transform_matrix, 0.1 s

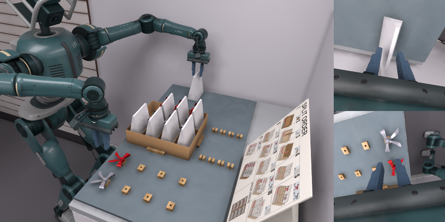R 528 -243 188, -1 0 -100, -99 -13 1, 24. L 535 495 148, 0 0 -100, -99 -13 0, 30. Base. Camera 1053 -726 778, -42 72 -55, 86 51 1
right matrix: 0.132 -0.991 -0.005 0.528 -0.991 -0.132 -0.003 -0.243 0.002 0.005 -1.000 0.188; gripper: 0.024
left matrix: 0.131 -0.991 0.001 0.535 -0.991 -0.131 0.001 0.495 -0.001 -0.001 -1.000 0.148; gripper: 0.030
base: 0.000 0.000 0.000

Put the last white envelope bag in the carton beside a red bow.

right matrix: 0.135 -0.991 -0.005 0.528 -0.991 -0.135 -0.005 -0.243 0.004 0.005 -1.000 0.188
left matrix: 0.139 -0.990 0.009 0.535 -0.990 -0.139 -0.002 0.495 0.003 -0.008 -1.000 0.148; gripper: 0.007
